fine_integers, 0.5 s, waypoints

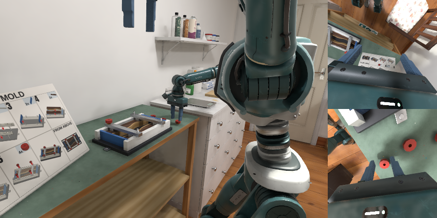R 378 -372 881, -1 1 -100, 90 -44 -1, 43. L 332 252 1308, 0 0 -100, 0 100 0, 110. Base. Camera 125 728 1262, 28 -92 -28, -95 -30 4
37845,-37150,88079,-26610,-16553,46,4282,33174,25176,130845,-5,31415,-7,11000,0,0,0

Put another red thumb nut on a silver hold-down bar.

37664,-37851,87891,-26638,-16513,51,4282,33173,25172,130846,-5,31414,-2,11000,18,-7,2
